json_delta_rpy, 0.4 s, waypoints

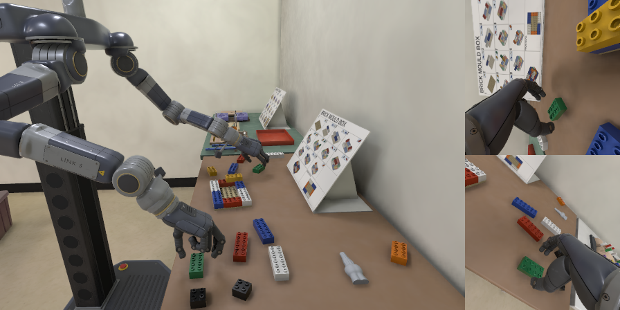R 450 -437 51, 0 0 -100, 100 10 0, 58, tips 15 10 124, 24 84 126, 7 83 125, -10 40 66, -21 39 59. L 626 162 51, 32 56 -76, -87 50 0, 58, tips 15 -10 125, 24 -83 125, 7 -83 125, -10 -41 63, -21 -39 57. Base. Camera 553 -962 465, -3 95 -32, 100 2 -3

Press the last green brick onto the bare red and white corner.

{"right": {"position": {"x": 0.1, "y": 0.1, "z": 0.0}, "thumb": {"thumb_x": 0.1, "thumb_y": 0.1, "thumb_z": 0.0}, "index": {"index_x": 0.0, "index_y": 0.2, "index_z": 0.0}, "middle": {"middle_x": 0.0, "middle_y": 0.2, "middle_z": 0.0}, "ring": {"ring_x": -0.1, "ring_y": 0.1, "ring_z": -0.6}, "little": {"little_x": 0.3, "little_y": 0.0, "little_z": 0.1}}, "left": {"position": {"x": 0.8, "y": 1.0, "z": 0.5}, "rotation": {"roll": -1.4, "pitch": 1.2, "yaw": 0.0}, "thumb": {"thumb_x": 0.2, "thumb_y": 0.1, "thumb_z": 0.0}, "index": {"index_x": 0.0, "index_y": -0.3, "index_z": 0.0}, "middle": {"middle_x": 0.0, "middle_y": 0.1, "middle_z": 0.0}, "ring": {"ring_x": 0.0, "ring_y": 0.0, "ring_z": 3.5}, "little": {"little_x": -0.1, "little_y": 0.0, "little_z": 1.8}}}
